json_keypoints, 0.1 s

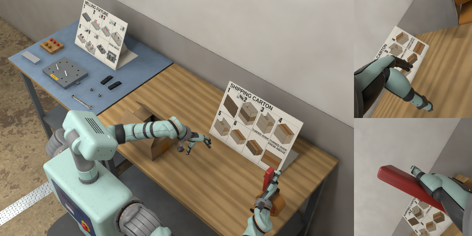R 526 -351 334, 36 86 37, 93 -36 -7, 0, tips 55 80 66, 18 39 70, 4 38 63. L 491 -47 236, 3 -1 -100, -90 43 -3, 81, tips 13 11 103, 17 -89 104, 3 -90 105. Base. Camera -321 -828 1643, 46 51 -73, 71 -71 -5
{"right": {"points": [483.0, -453.6, 289.4, 516.6, -347.1, 334.3, 535.3, -354.2, 332.9], "thumb": [54.6, 80.0, 66.0], "index": [18.1, 38.9, 69.5], "middle": [3.8, 38.5, 63.1]}, "left": {"points": [487.2, -45.5, 355.5, 445.5, -25.5, 233.9, 536.4, -68.5, 237.3], "thumb": [12.6, 10.8, 102.9], "index": [17.5, -89.2, 104.1], "middle": [3.4, -89.9, 105.4]}, "base": [0.0, 0.0, 0.000]}

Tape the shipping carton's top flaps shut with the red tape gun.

{"right": {"points": [482.9, -452.3, 291.4, 516.6, -345.5, 335.4, 535.3, -352.6, 334.0], "thumb": [53.8, 79.6, 66.8], "index": [18.2, 37.3, 64.7], "middle": [3.9, 38.5, 57.3]}, "left": {"points": [487.2, -44.1, 355.6, 445.4, -24.3, 234.0, 536.3, -67.3, 237.3], "thumb": [12.6, 10.9, 102.9], "index": [17.4, -89.5, 104.5], "middle": [3.4, -90.0, 105.4]}, "base": [0.8, 59.6, -0.002]}
